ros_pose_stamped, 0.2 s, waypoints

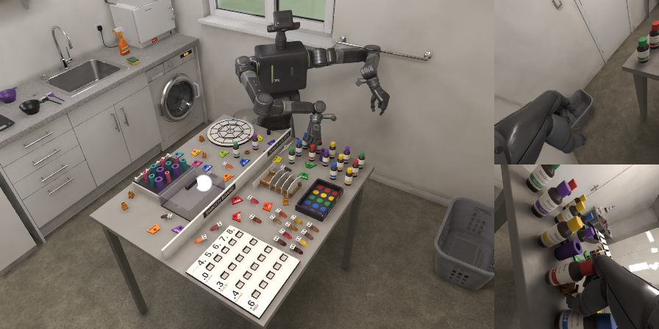R 467 64 34, 8 -37 -93, 99 -8 12, 16, tips 15 25 125, 15 68 126, 6 44 74, -10 40 66, -21 39 60. L 377 459 155, 0 -1 -100, -88 -48 0, 19, tips 15 -23 124, 15 -71 126, 6 -44 74, -10 -40 66, -22 -39 60. Base. Camera 2080 -460 1313, -77 8 -63, 15 99 -6
right_pose: {position: {x: 0.4665, y: 0.0637, z: 0.0339}, orientation: {x: 0.730, y: 0.656, z: -0.094, w: 0.169}}
right_gripper: {position: 0.0165}
right_thumb: {thumb_x: 0.0151, thumb_y: 0.0247, thumb_z: 0.1245}
right_index: {index_x: 0.0152, index_y: 0.0685, index_z: 0.1255}
right_middle: {middle_x: 0.0061, middle_y: 0.0439, middle_z: 0.0743}
right_ring: {ring_x: -0.0096, ring_y: 0.0401, ring_z: 0.0658}
right_little: {little_x: -0.0215, little_y: 0.0387, little_z: 0.0598}
left_pose: {position: {x: 0.3775, y: 0.4594, z: 0.1552}, orientation: {x: 0.861, y: -0.508, z: 0.001, w: 0.003}}
left_gripper: {position: 0.0195}
left_thumb: {thumb_x: 0.0149, thumb_y: -0.0227, thumb_z: 0.1242}
left_index: {index_x: 0.0149, index_y: -0.0708, index_z: 0.1257}
left_middle: {middle_x: 0.0065, middle_y: -0.0435, middle_z: 0.0742}
left_ring: {ring_x: -0.0097, ring_y: -0.0402, ring_z: 0.0664}
left_little: {little_x: -0.0215, little_y: -0.0393, little_z: 0.0598}
base: {forward: 0.0000, left: 0.0000, turn_left: 0.000}

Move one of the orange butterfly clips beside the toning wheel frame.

right_pose: {position: {x: 0.4663, y: 0.0635, z: 0.0333}, orientation: {x: 0.730, y: 0.656, z: -0.095, w: 0.170}}
right_gripper: {position: 0.0093}
right_thumb: {thumb_x: 0.0151, thumb_y: 0.0294, thumb_z: 0.1245}
right_index: {index_x: 0.0152, index_y: 0.0637, index_z: 0.1255}
right_middle: {middle_x: 0.0060, middle_y: 0.0436, middle_z: 0.0741}
right_ring: {ring_x: -0.0096, ring_y: 0.0400, ring_z: 0.0657}
right_little: {little_x: -0.0210, little_y: 0.0386, little_z: 0.0593}
left_pose: {position: {x: 0.3775, y: 0.4593, z: 0.1552}, orientation: {x: 0.861, y: -0.508, z: 0.001, w: 0.002}}
left_gripper: {position: 0.0196}
left_thumb: {thumb_x: 0.0150, thumb_y: -0.0226, thumb_z: 0.1242}
left_index: {index_x: 0.0148, index_y: -0.0710, index_z: 0.1257}
left_middle: {middle_x: 0.0064, middle_y: -0.0434, middle_z: 0.0745}
left_ring: {ring_x: -0.0097, ring_y: -0.0402, ring_z: 0.0665}
left_little: {little_x: -0.0214, little_y: -0.0393, little_z: 0.0600}
base: {forward: 0.0000, left: 0.0001, turn_left: 0.000}
